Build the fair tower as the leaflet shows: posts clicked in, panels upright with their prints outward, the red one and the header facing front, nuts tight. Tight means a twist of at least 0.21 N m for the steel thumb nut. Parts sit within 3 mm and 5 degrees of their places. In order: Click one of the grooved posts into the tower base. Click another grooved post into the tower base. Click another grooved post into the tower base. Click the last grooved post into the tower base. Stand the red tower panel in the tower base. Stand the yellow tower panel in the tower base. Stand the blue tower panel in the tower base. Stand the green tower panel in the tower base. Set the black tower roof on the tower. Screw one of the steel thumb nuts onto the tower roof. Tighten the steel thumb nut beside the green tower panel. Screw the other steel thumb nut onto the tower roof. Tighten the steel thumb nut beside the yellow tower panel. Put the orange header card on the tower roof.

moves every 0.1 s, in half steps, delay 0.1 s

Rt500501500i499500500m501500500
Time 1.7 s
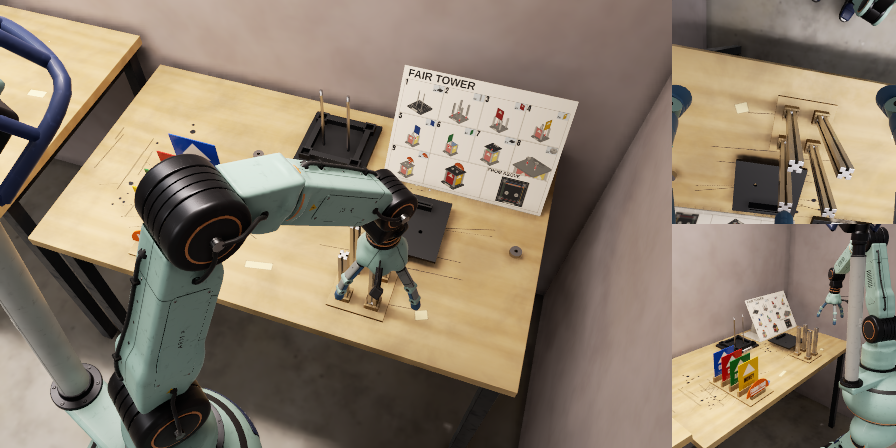C555 R515744390500600500422500563142t500418647i571541647m429541647e457631349

R501500488t500512500i490494500m510494500
R505498470
R509496445t500510499i491495499m509495499
R511496420t500507499i491495499m509495499
R514494401t500506500i490495500m510495500
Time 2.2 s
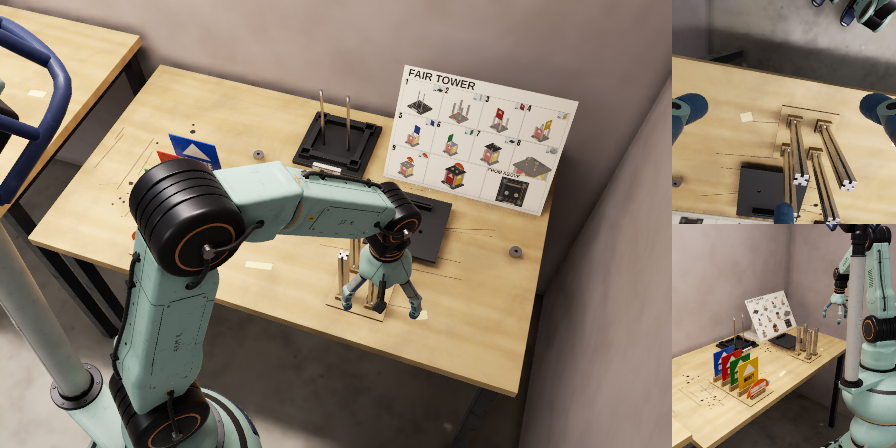C555 R516743379500600500422500563119t500432646i558534647m442534647e455629345

R518494383t500505500i490494500m510494500
R521494373t500506500i489494500m511494500
R519494373498502500500t500507500i490494500m510494500
R516494384t500508500i490494500m510494500
R514494401t500508500i490494500m510494500
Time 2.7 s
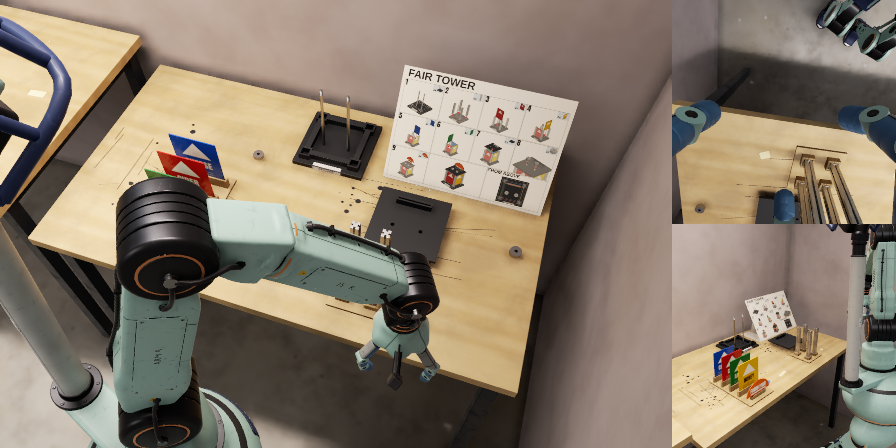C555 R521742350500600501423499563091t500441646i544526647m456526647e452627338

R513496423t500509500i490494500m510494500
R509498447498500500500t500509500i490494500m510494500
R505500470t500510500i490494500m510494500
Rt500512500i490494500m510494500
R500500498t500512500i496497500m504497500
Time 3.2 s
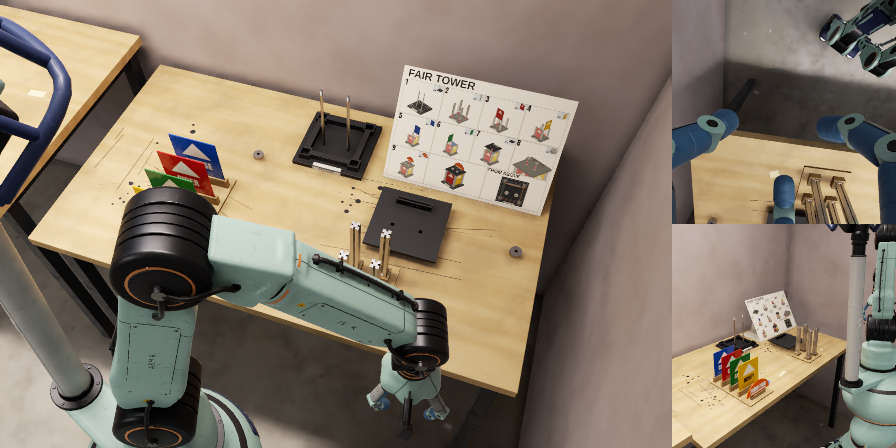C555 R523741334500600501423499563056t500457647i528516647m472516647e453627335

Rt500512500i495497500m504497500
Rt500512500m503498500
Rt500505499i490495497m510495497
Rt500499500i499500500m501500500
R502492500t500507498i492496497m508496497
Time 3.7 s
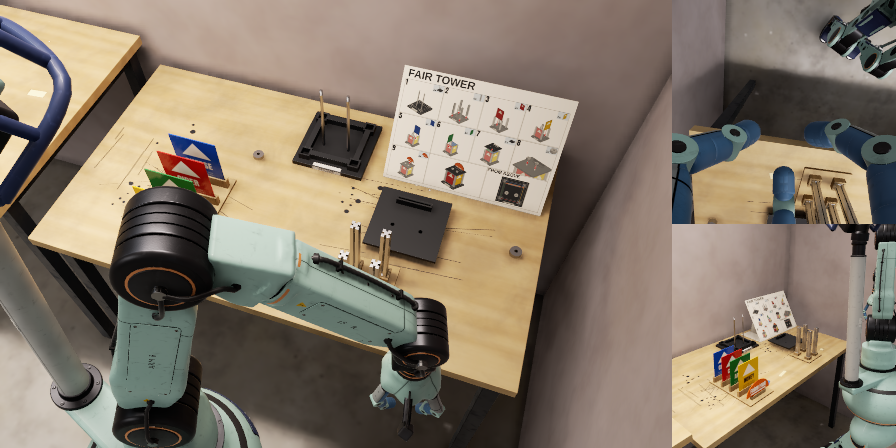C555 R523741334500600500423500563035t500470646i520512645m480512645e453627335

R501480502t500517494i484490492m516490492e500480498
R501472502500500498500t500503499i498498499m503498499e503466497
R503476503t500496502i508504503m492504503e507466498
R498498500500500502500
Ri508505503m492505503
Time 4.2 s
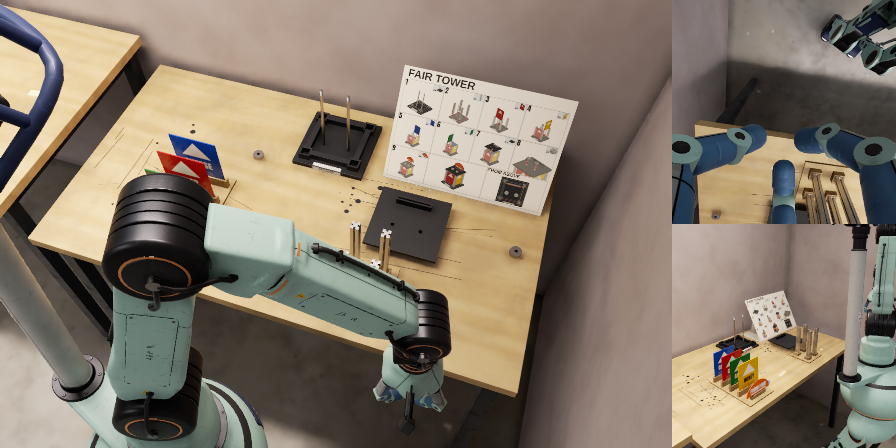C555 R524736335500600501423500563028t500475645i518510645m482510645e453622334

hold
hold
hold
hold
B503504505
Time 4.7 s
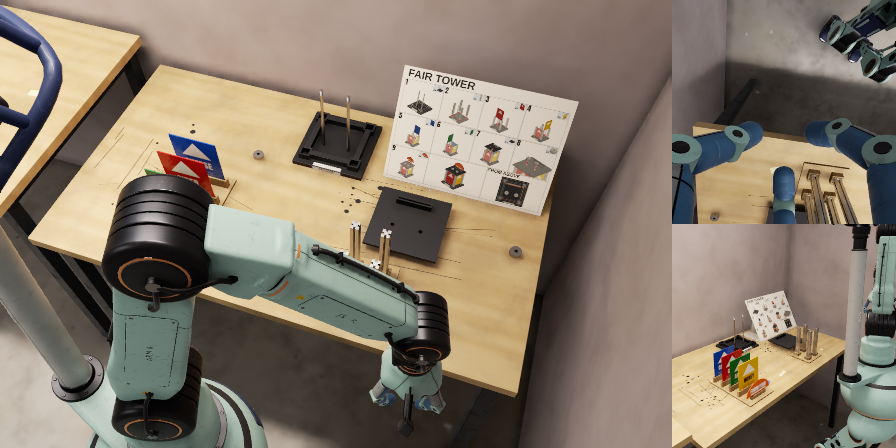C555 R523736334500600500423500563037t500473646i523513646m477513646e453622334

B508510514
B514517523
B519523531
R501500504 B522528538
B525532544
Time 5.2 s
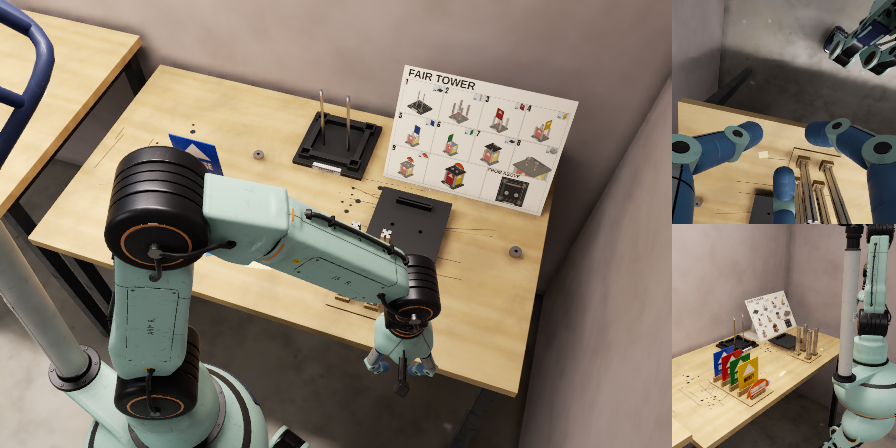C555 R520736351500600501418500557037t500473646i523513646m477513646e451622344

B526534546
B527535547
B526534547
B524531543
B522528539
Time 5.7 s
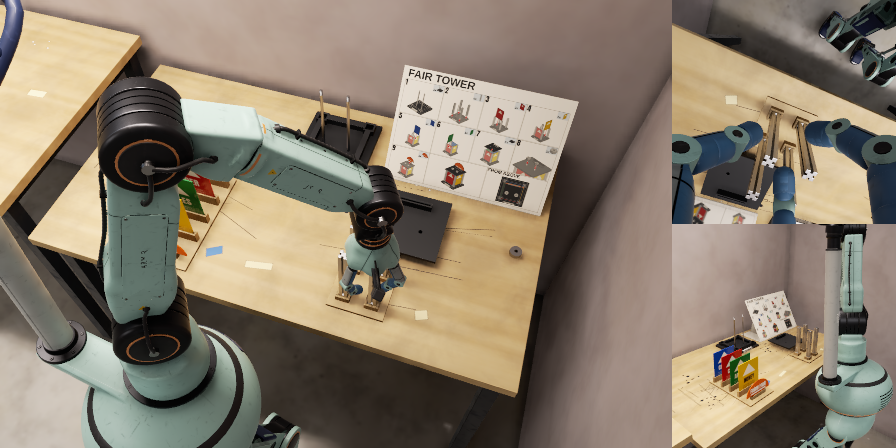C555 R509736389500600500409500542037t500473646i523513646m477513646e442622370

R501500496500500500500 B518524532
B513517523
B509511515
B505504506
B511500501
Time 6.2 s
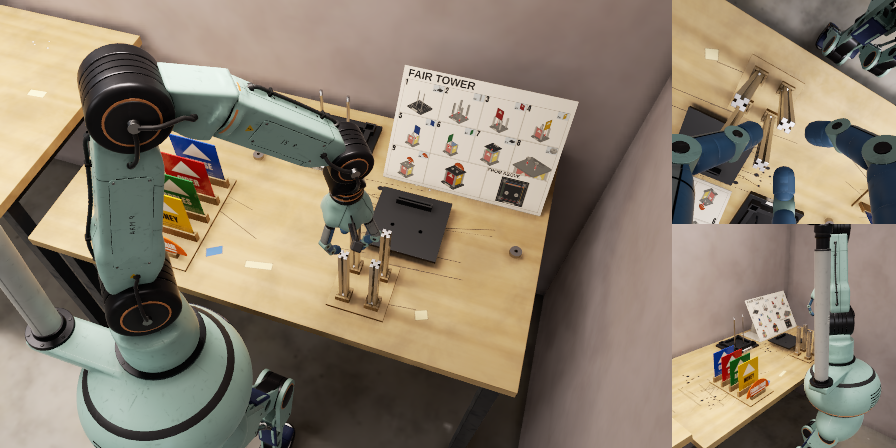C555 R499736409500600500406500533037t500473646i523513646m477513646e434622385

B525499499
B541500500
B549500501
R500502508 B549500501
B539500500
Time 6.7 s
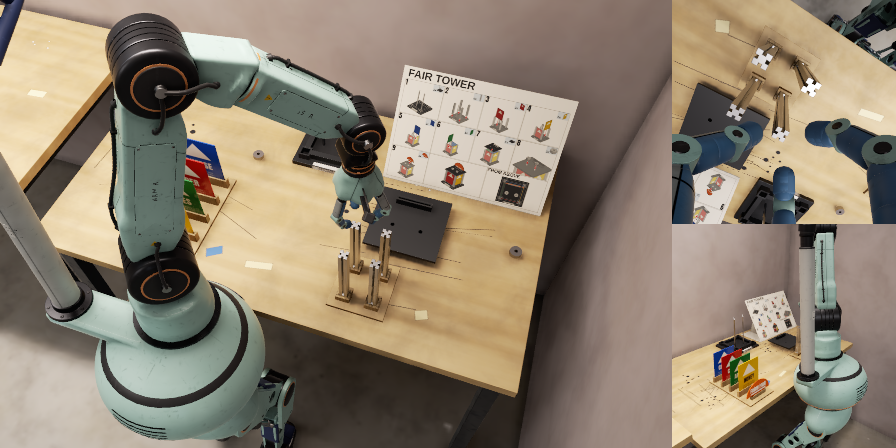C555 R507736429500600500406500533038t500473646i523513646m477513646e441621404

B524500500
hold
hold
hold
hold
